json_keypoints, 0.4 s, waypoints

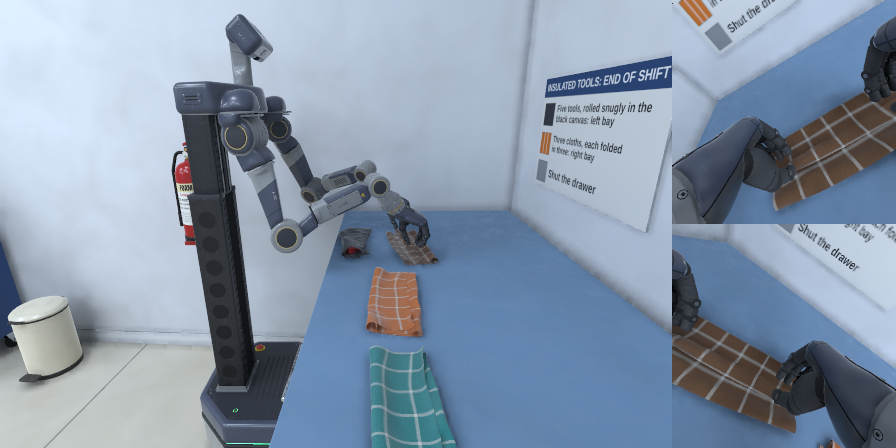R 564 -116 877, 4 15 -99, 100 8 5, 14, tips 15 32 125, 21 61 125, 4 61 125, -12 62 122, -27 64 109. L 546 61 877, 6 -14 -99, -100 -7 -5, 14, tips 15 -32 124, 21 -61 126, 4 -62 125, -13 -62 122, -27 -64 109. Base. Camera 379 -1205 1282, -5 95 -30, 100 4 -4
{"right": {"points": [559.8, -133.0, 996.1, 547.4, -116.8, 876.6, 581.4, -114.2, 878.3], "thumb": [15.5, 32.2, 124.7], "index": [21.0, 61.2, 125.4], "middle": [4.0, 61.4, 125.4], "ring": [-12.3, 61.6, 121.7], "little": [-27.4, 63.6, 109.5]}, "left": {"points": [539.4, 77.7, 995.2, 529.2, 60.0, 875.8, 563.3, 62.5, 877.4], "thumb": [15.0, -32.2, 124.3], "index": [20.9, -61.3, 125.6], "middle": [4.3, -61.6, 125.3], "ring": [-12.6, -61.5, 121.7], "little": [-27.4, -64.1, 109.4]}, "base": [0.0, 0.0, 0.000]}

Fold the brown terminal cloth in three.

{"right": {"points": [582.9, -131.9, 971.7, 569.7, -114.7, 852.5, 603.6, -112.1, 854.0], "thumb": [15.3, 32.8, 124.7], "index": [21.0, 62.0, 125.4], "middle": [4.0, 62.3, 125.4], "ring": [-12.3, 61.5, 121.7], "little": [-27.5, 63.9, 109.5]}, "left": {"points": [562.8, 76.8, 971.2, 552.1, 57.5, 852.1, 584.7, 59.9, 853.3], "thumb": [15.0, -33.2, 124.3], "middle": [4.3, -61.0, 125.3], "ring": [-12.6, -61.9, 121.7], "little": [-27.4, -63.5, 109.4]}, "base": [0.1, 0.0, 0.000]}
